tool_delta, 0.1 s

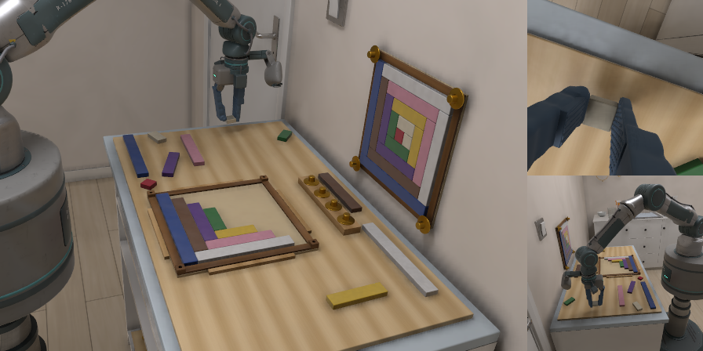R -46 587 1390, 0 100 0, 91 0 40, 26. Base. Camera 1446, 3 49 87, 100 -6 0

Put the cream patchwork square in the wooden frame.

R448481486502500500495 B500500500
